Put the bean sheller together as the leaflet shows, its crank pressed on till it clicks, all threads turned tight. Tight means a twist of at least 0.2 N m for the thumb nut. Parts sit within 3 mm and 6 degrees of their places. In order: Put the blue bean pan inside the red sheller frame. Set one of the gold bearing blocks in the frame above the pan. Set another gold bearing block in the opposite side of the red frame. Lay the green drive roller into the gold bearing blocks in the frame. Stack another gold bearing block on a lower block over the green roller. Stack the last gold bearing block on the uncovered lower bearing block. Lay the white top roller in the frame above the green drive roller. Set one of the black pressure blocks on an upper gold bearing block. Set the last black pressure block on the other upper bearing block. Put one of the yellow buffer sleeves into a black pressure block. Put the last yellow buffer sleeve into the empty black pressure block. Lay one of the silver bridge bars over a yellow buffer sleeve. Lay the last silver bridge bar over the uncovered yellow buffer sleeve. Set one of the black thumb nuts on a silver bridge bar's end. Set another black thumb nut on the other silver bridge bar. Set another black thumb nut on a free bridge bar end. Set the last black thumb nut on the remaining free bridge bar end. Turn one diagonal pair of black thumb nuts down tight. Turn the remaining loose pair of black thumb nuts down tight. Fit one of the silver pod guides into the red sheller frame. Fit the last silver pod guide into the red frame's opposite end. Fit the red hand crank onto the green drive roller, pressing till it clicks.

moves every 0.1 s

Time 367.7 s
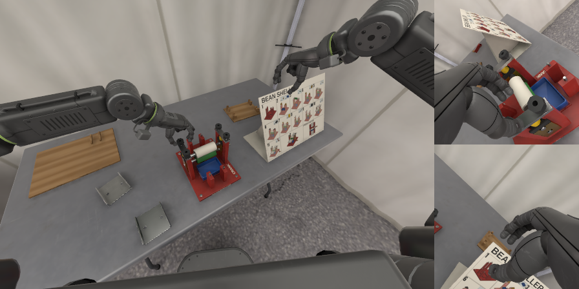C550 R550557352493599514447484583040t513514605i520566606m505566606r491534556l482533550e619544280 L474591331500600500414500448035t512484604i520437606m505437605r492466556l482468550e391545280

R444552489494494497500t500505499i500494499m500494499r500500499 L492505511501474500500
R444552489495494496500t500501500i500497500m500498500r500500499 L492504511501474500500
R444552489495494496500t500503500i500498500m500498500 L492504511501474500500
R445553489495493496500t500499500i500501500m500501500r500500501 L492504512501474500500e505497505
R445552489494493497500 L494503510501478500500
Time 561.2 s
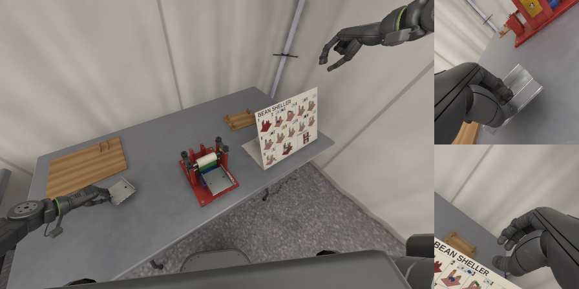C550 R581543360488596527460471587016t513525605i520553605m505554605r492534555l482533550e624546271 L390650306518596522438529427000t513465603i519454605m506456606r492466550l482467545e378577218

L501481499
Lt505469481r500499498l500499499
hold
hold
hold
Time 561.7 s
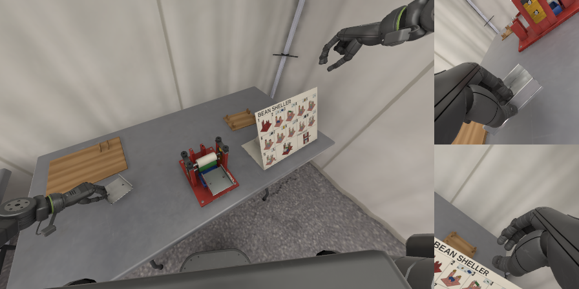C550 R581543360488596527460471587016t513525605i520553605m505554605r492534555l482533550e624546271 L390645306519596522438529427000t513465603i519454605m505456605r492465548l482466544e377574217

L510491518501503499500
L520482537502506498500
L529474554503508498500
L531472559504508498500
L532471561504508499500t504470481m498519487r500499499l500499499
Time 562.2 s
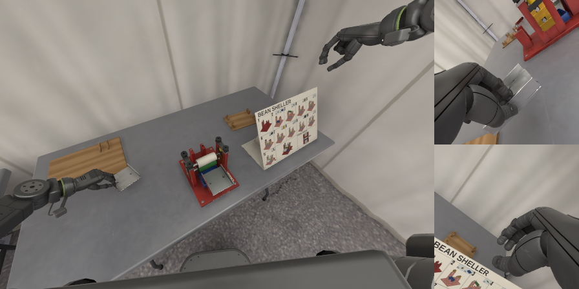C550 R581543361488596527460471587016t513525605i520553605m505554605r492534555l482533550e624546271 L396641317522595522434531431000t514465603i519454605m505456605r492465548l482466544e377578227

L533471560504508499500
L536471559504509498500
L541472557504509498500
L547475553504509498500
L553478547504509498500t503470482
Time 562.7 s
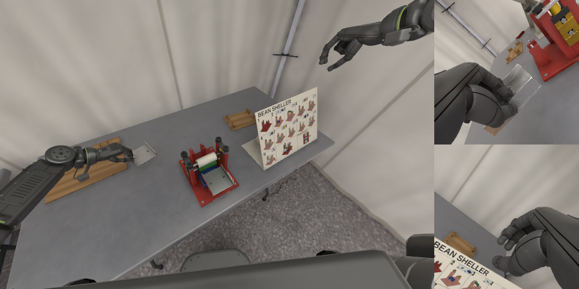C550 R581543360488596527460471587016t513525605i520553605m505554605r492534555l482533550e624546270 L410630340527593524428536441000t514465603i519454605m505456605r492464547l482465543e383588247

L560483538504509498500e523513545
L565487529504510498500e523511539
L570491520504509498500e522511532
L572495513503509498500e523512528
L573497509503508497500
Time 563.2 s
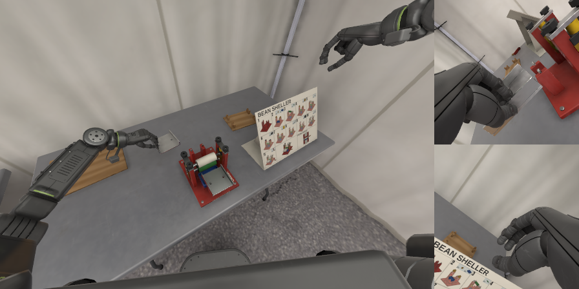C550 R581544360488596527460471587016t513525605i520553605m505554605r492534555l482533550e624546270 L438625354532592524421540453000t513465603i519454605m505456605r492464547l482465543e392593262

L573499506503509497500
L571502506503508497500
L566508505503508497500
L549520503t503471483m498519486
L529530501
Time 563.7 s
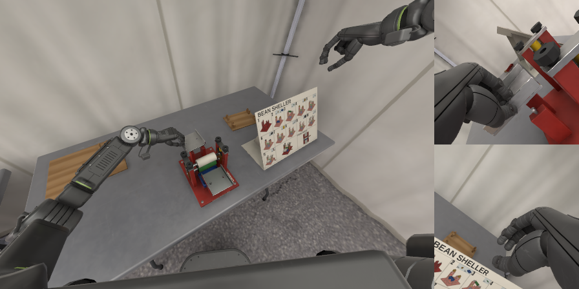C550 R581544360488596527460471587016t513525605i520553605m505554605r492534555l482533550e624546270 L465627357538590523418544464000t513465603i519454605m505456605r492464547l482465543e404599271

L512527499
hold
hold
hold
hold
hold
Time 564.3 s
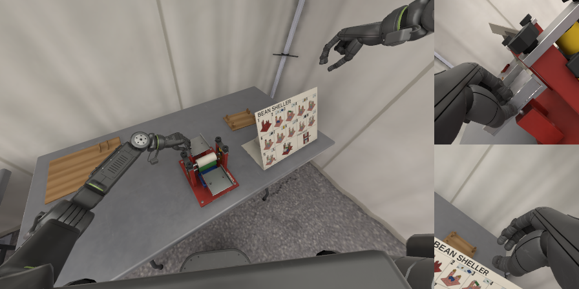C550 R581544360488596527460471587016t513525605i520553605m505554605r492534555l482533550e624546270 L468634357538589523418544464000t513465603i519454605m505456605r492464547l482465543e407602271

hold
L498499499
L497499499
Lt502471483
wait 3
L500498499501503501500
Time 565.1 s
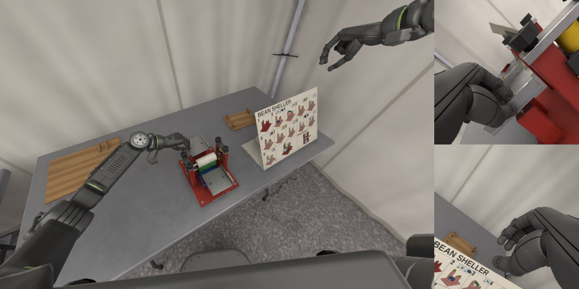C550 R581544360488596527460471587016t513525605i520553605m505554605r492534555l482533550e624546270 L468634357538589523418544464000t513465603i519454605m505456605r492464547l482465543e407602271

L500498499501504501500
L500498499501504501500
hold
L500502499
L500505498
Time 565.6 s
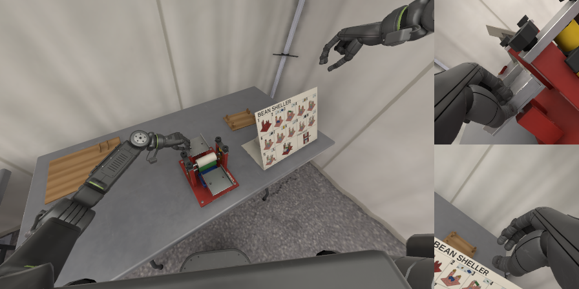C550 R581544360488596527460471587016t513525605i520553605m505554605r492534555l482533550e624546270 L468634357538590522416544468000t513465603i519454605m505456605r492464547l482465543e408601272

L500508498
L499508499t501471484i496520489m498520486
L499508499
L499508499
L500506498i495519490m498519486
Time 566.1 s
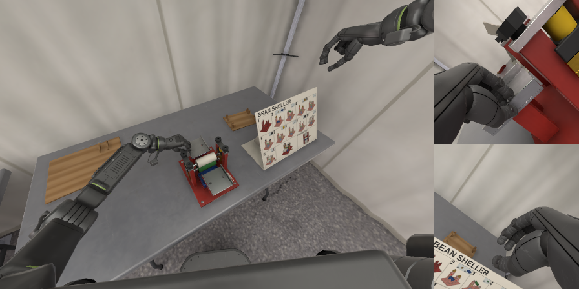C550 R581544360488596527460471587016t513525605i520553605m505554605r492534555l482533550e624546270 L468638357538590522416544468000t513466603i520455605m505456605r492464547l482465543e409603272

hold
hold
hold
hold
L499496499
L499493499
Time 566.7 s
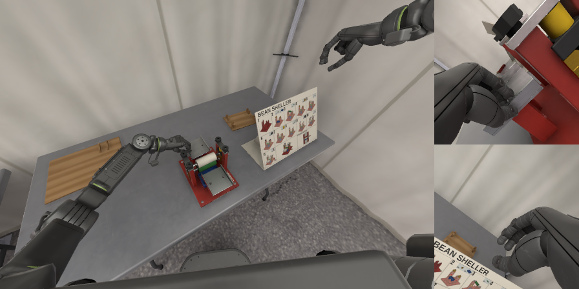C550 R581544360488596527460471587016t513525605i520553605m505554605r492534555l482533550e624546270 L468638357538590522416544468000t513467604i520455605m505457605r492464547l482465543e409603272

L499490499
L499489499e495494503
L499489499
L499489499t503469482i495517491m498518487
hold
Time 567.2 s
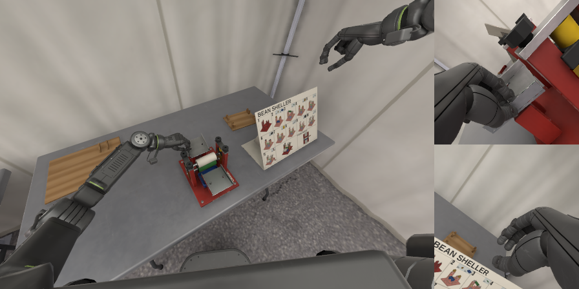C550 R581543360488596527460471587016t513525605i520553605m505554605r492534555l482533550e624545270 L468635357538590522416544468000t512467604i520456605m505457605r492464547l482465543e407601272

hold
hold
hold
L500497499498497502500
L501495499496495505500
L501494499493492507500
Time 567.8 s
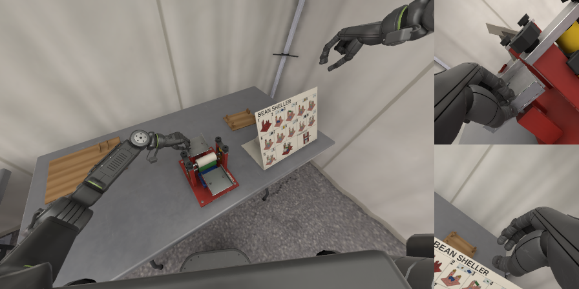C550 R581543360488596527460471587016t513525605i520553605m505554605r492534555l482533550e624545270 L468634357536591521416541465000t513467604i520456605m505456605r492464547l482465543e406600272

L501494500493492507500
L500495500495493505500
L500497499497496503500
L500501499
L500506498
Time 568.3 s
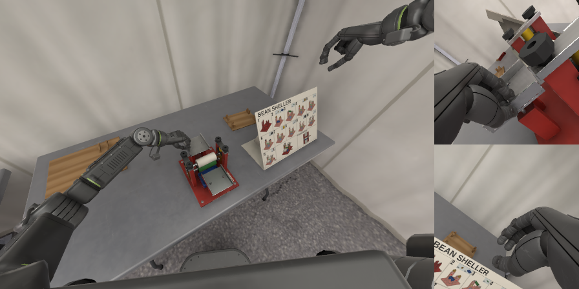C550 R581543360488596527460471587016t513525605i520553605m505554605r492534555l482533550e624545270 L468632357528594517416533456000t513467604i520456605m505456605r492464547l482465543e405597274

L500510499
L500511499
L500510499
L499510499
hold
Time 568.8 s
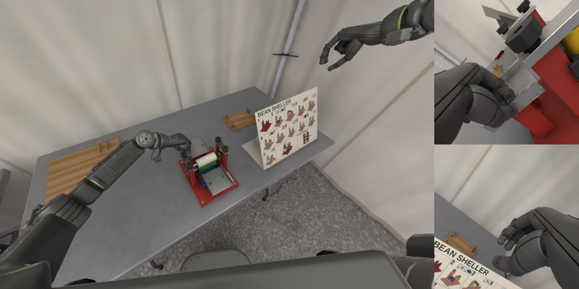C550 R581543360488596527460471587016t513525605i520553605m505554605r492534555l482533550e624545270 L468637357528595517416532456000t513467604i520456605m505456605r492464547l482465543e406599274

hold
L499501498
hold
Lt504469482i495518490m498519487
hold
